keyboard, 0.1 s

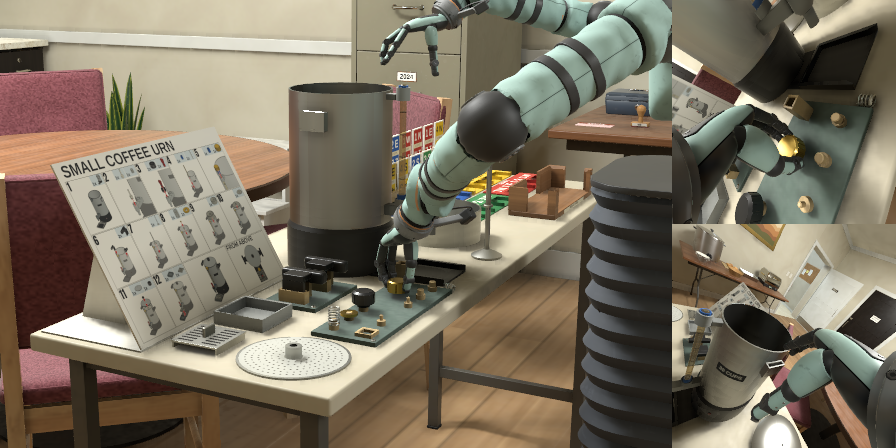R 142 186 2016, -20 93 -29, -96 -25 -13, 81, tips 13 -10 103, 18 89 104, 3 90 105. L 103 516 1683, 0 100 0, 58 0 -82, 28, tips 13 -18 105, 20 -58 105, 5 -59 105. Base. Camera 548, 0 24 97, 100 0 0

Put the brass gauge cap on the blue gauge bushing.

L> d2 r20 w6 q3 x15 thumb -1 -1 -1
